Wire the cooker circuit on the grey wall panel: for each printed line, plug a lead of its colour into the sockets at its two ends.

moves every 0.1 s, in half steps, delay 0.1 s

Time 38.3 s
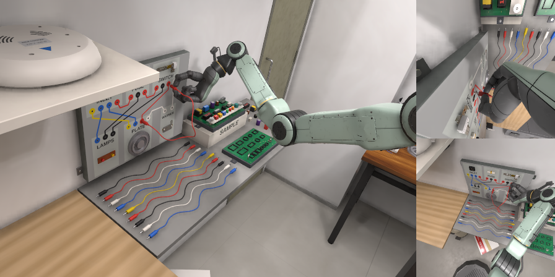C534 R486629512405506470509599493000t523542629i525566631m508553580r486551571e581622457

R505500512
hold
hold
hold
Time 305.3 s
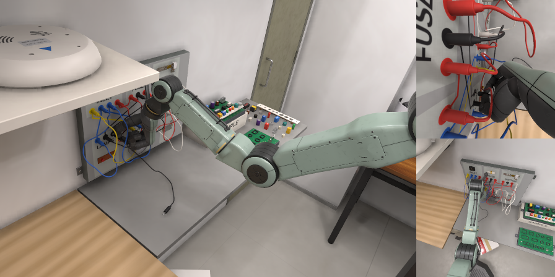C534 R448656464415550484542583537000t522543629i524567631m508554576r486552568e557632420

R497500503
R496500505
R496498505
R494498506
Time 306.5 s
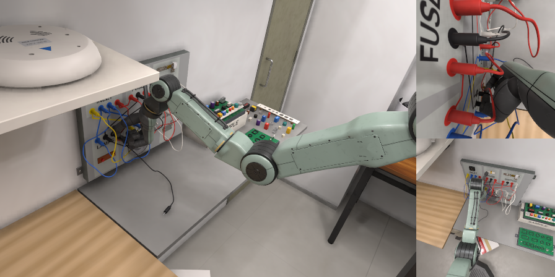C534 R447656465415550484542583537000t521543629i524567632m508554576r486552568e556631421

Rt505524486i506477484r500500501
R496498505t505525485i505476483
R494498506m500500499r500500499
R493500508i506475482r500500499
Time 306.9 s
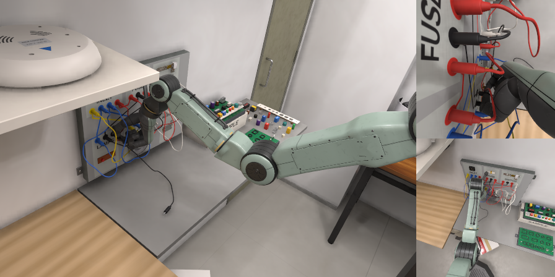C534 R447656465415550484542583537000t521544629i524567632m508554577r486552569e555630421

R493500510
R490500512
R490500512
R488500513
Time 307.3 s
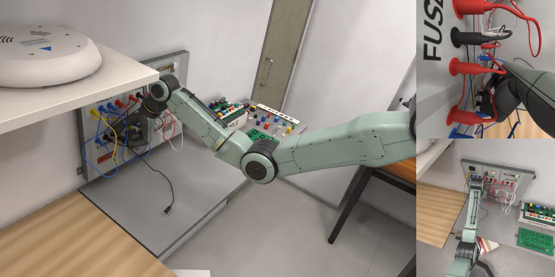C534 R446657466415551484542583537000t520544628i524567632m508554576r486552568e555630421

R485500514
R484500516
R484500516
R484500516
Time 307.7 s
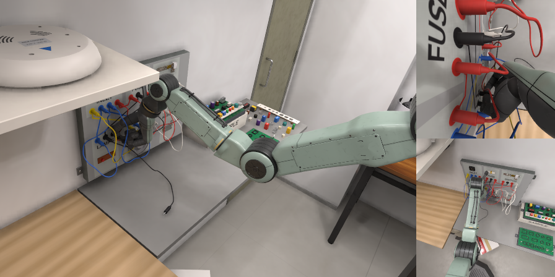C534 R446656466415551484542583537000t520544628i524568632m508554576r486552568e554629422

R484500516
R482500517
hold
R488500513
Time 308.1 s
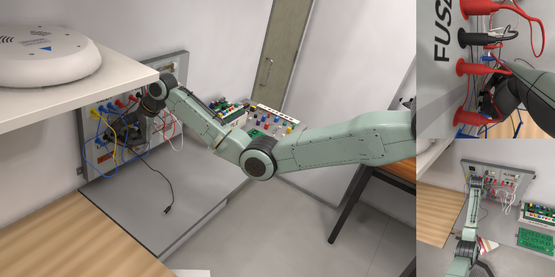C534 R445656467415551484543583537000t519544628i524568632m508554576r486552568e554628422

R493500508
R494502506
R494500506500498500500
hold
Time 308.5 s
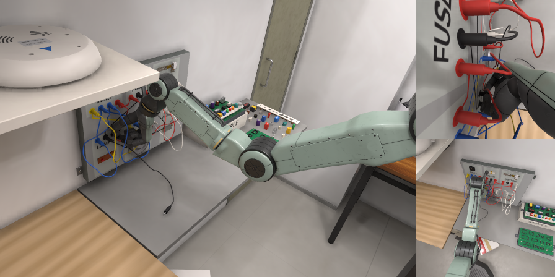C534 R445656467415551485543583537000t519544628i524568632m508554576r486552568e554629422

hold
R496500507t506522487i505477483m500500501r500500501
R501498509t505510494i503489491m500499506r500498505
R515488511t503497499i500503497m500498509r500497508
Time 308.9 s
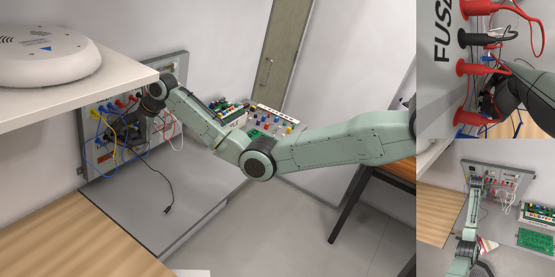C534 R445656467415551484543583537000t519544628i525568632m508554576r486551568e554628422

R535476515t503492501i499509499m500500507r500499507
R567458519t501491501i498509499m500501508r500499507
R591448516500496500500t500494501i498508500m500500506
R596454501507484504500
